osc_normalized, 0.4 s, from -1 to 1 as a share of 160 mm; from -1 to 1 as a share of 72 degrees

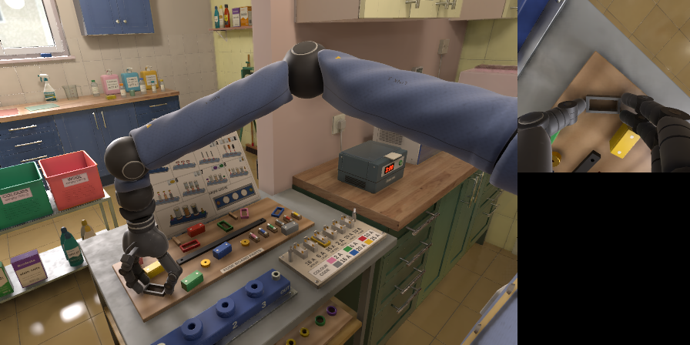R 763 190 20, 1 1 -100, 77 64 1, 55, tips 0 -40 177, 15 37 178, -15 37 178. Base. Camera 107 310 596, 75 -52 -41, -59 -81 -4

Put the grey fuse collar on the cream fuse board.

[-0.001, -0.002, 0.092, -0.001, 0.003, 0.006, 0.51, 0.000, 0.022, -0.005, 0.000, -0.019, -0.005, 0.000, -0.021, -0.005, 0.000, 0.000, 0.000]
